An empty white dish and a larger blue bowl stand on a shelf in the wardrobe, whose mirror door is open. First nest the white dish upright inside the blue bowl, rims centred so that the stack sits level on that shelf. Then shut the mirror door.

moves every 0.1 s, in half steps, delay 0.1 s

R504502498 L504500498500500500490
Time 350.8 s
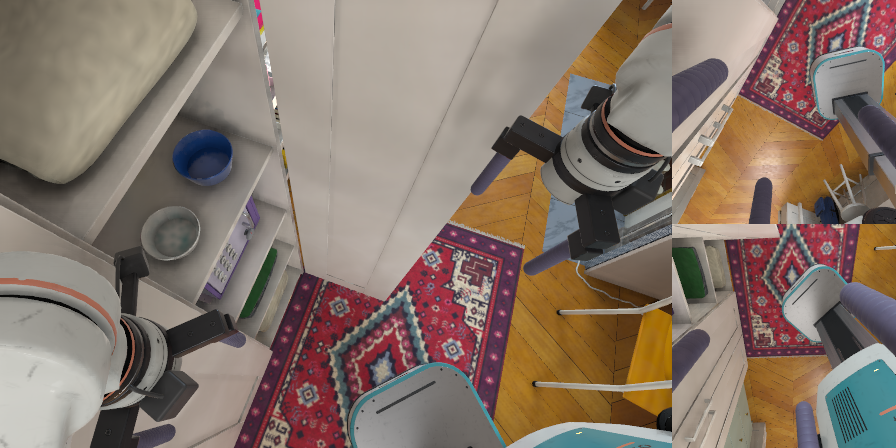C568 R563608299500600500591500542116e661560290 L461618257500600500591500541116e451597168

L504510496502502500500
L505524492506504500480
L507548485512506501500
L510570477518508501500
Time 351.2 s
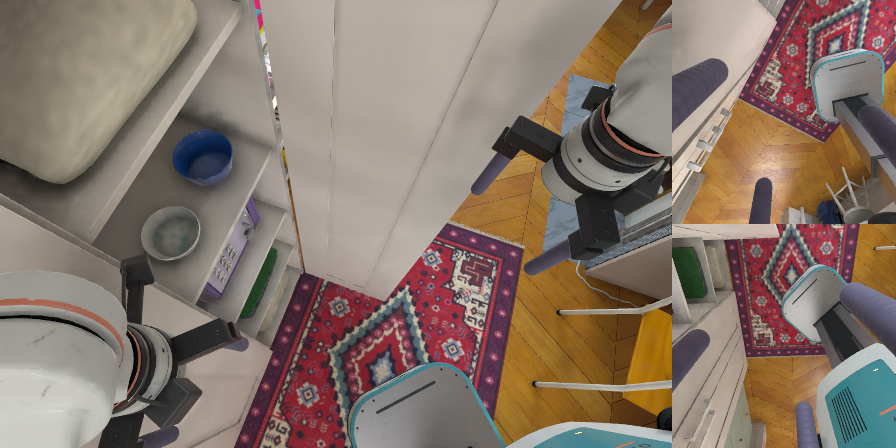C568 R563608299500600500591500542116e660560290 L462621256500600503592499539114e450600167

L512580473520510499481
L512582473520512499500
L514582477520512501492
L515586479520512501500e514606447
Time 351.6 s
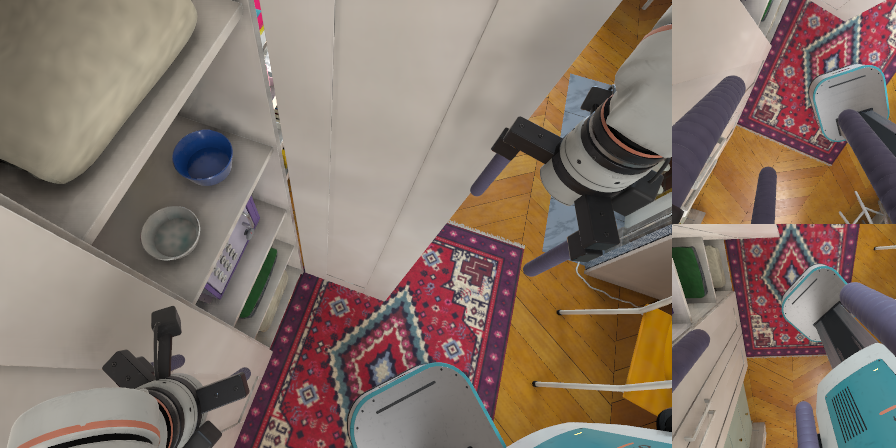C568 R563608298500600500591500542116e660560290 L463639250501598519595493531080e447623156

L513586487518512503492e524588444
R504502500 L511578513515512507500e518550467
L511560541509512513493
L509538568501508518500
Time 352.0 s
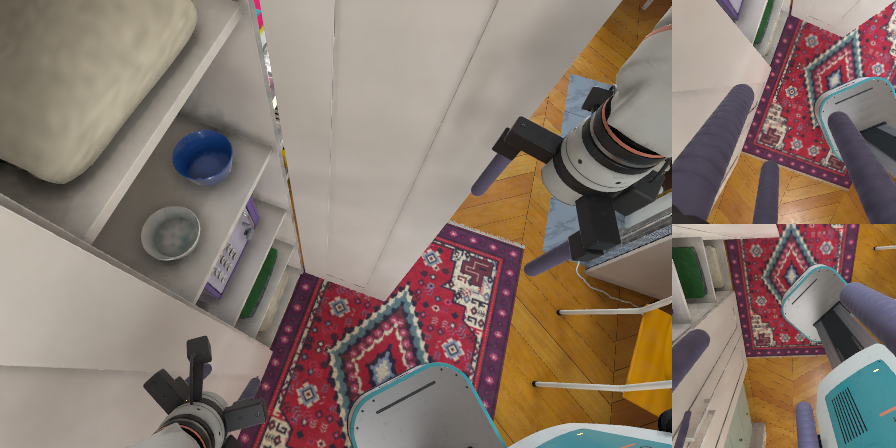C568 R563608298500600500591500542116e661560290 L466656251500595530598493521064e450642146

L508526584495506518493
R504502502 L506520588493506519500
L506520586495504518500
L506518584497504520492e491416595
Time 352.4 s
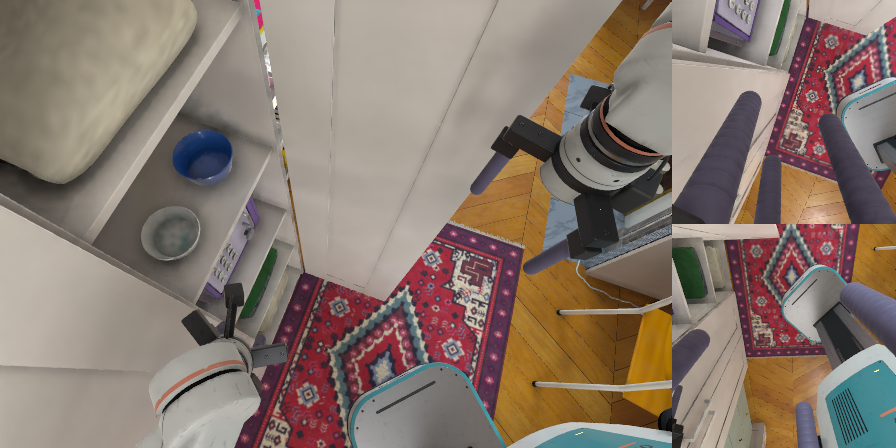C568 R563608299500600500591500542116e660560290 L467662269488596527598508516055e446626158

L506518586495506520500
L506518588495506520500
L500514588496504522500
L490512585494502523500e518446609
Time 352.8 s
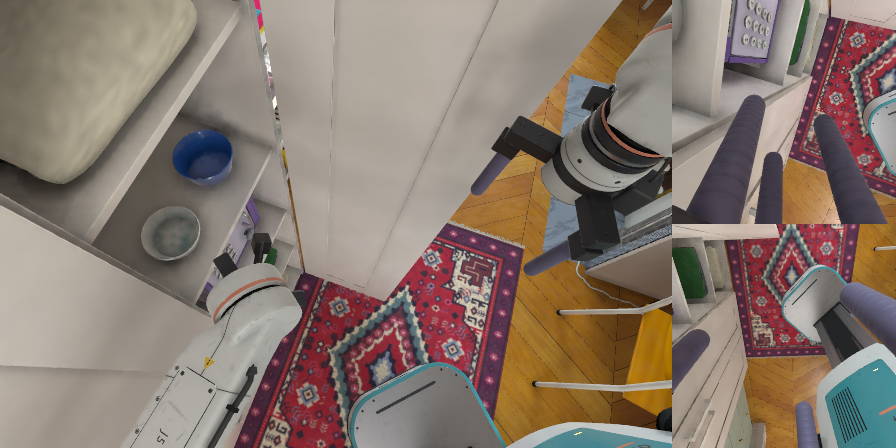C568 R563608299500600500591500542116e660560289 L467667288475594523597523511047e445609180

L471502572490498525500e521456599
L450492558488494529497
L433484547486490531497
L425478539486488531500
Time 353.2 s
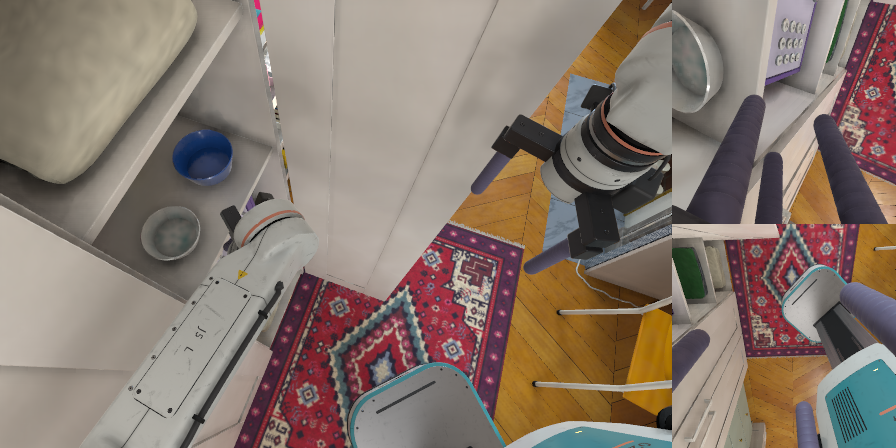C568 R563608299500600500591500542116e660560290 L459667303457589514590542509046e450598202

L420476538484488531500e533476576
L420476538484488533500e536484580
L426476537484488533500e538490578
L432476535486488529500
